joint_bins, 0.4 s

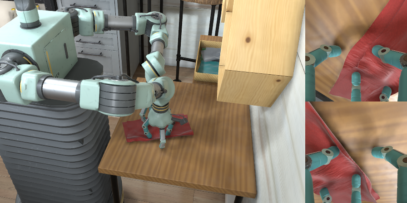R joints 98 12 -119 95 -104 73 9, 477 -26 14, 0 0 -100, -63 -78 0, 64, tips 0 -41 146, 33 19 146, -35 20 146. L joints 84 28 -100 113 -129 96 51, 427 94 15, 0 0 -100, 100 -10 0, 61, tips 0 40 146, 33 -19 146, -33 -19 145. Torso joints 262. Base. Camera 621 -846 846, -16 77 -62, 98 21 0

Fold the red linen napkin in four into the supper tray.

127 129 129 129 128 127 128 66 128 133 127 123 125 127 133 125 127 128 128 128 128 127 127 129 65 128 123 127 124 131 127 133 131 127 128 128 128 128
